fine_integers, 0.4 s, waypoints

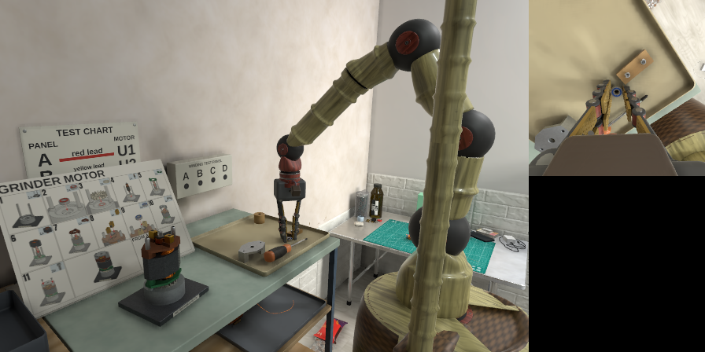R 444 82 26, 0 0 -100, -50 -87 0, 21. Camera -244 781 440, 74 -64 -22, -65 -76 0
44407,8158,2588,30311,-8114,-42,2108

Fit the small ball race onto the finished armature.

44369,8074,3428,30329,-8123,-19,1440
